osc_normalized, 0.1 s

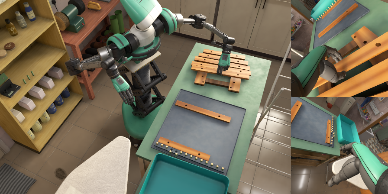R 346 -398 272, 0 0 -100, 100 0 0, 96, tips 15 -12 123, 21 106 124, 4 106 125, -12 107 122, -28 104 102. L 487 325 59, 0 -1 -100, -50 87 -1, 35, tips 15 -22 124, 24 -72 125, 6 -72 125, -10 -43 56, -22 -42 51. Base. Camera 1208 -913 1449, -51 38 -77, 66 75 -6

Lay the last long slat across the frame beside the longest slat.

[0.000, 0.000, 0.000, 0.000, 0.000, 0.000, -1.00, 0.000, 0.000, 0.000, 0.000, 0.000, 0.000, 0.000, 0.000, 0.000, 0.000, 0.000, 0.000, 0.000, 0.000, 0.000, 0.000, -0.006, -0.032, 0.000, 0.000, 0.000, 0.58, 0.000, 0.000, 0.000, 0.000, 0.000, 0.000, 0.000, 0.000, 0.000, 0.000, 0.000, 0.000, 0.000, 0.000, 0.000, 0.000, 0.000, 0.000]
